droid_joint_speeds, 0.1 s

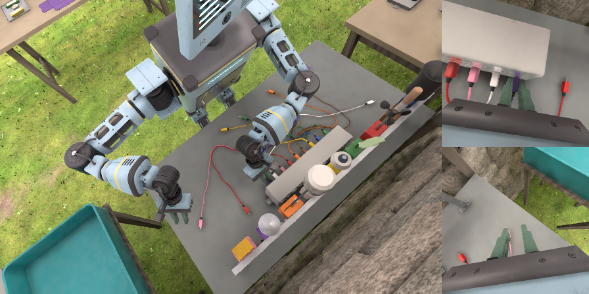R joints 115 86 -91 128 60 -84 82, 441 -467 139, 38 -31 -87, -63 -78 0, 26. L joints 103 -6 -92 82 47 -88 90, 521 -115 53, 50 1 -87, 1 -100 -1, 13. Torso joints 415. Base. Camera 681 -303 972, -40 14 -90, 61 77 -16

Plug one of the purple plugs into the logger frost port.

[0.00, -0.01, 0.00, -0.01, 0.00, 0.00, 0.00, 0.77, -0.01, 0.00, 0.00, -0.03, 0.00, 0.02, -0.02, 1.00, -0.001, -0.003, -0.001, 0.00]
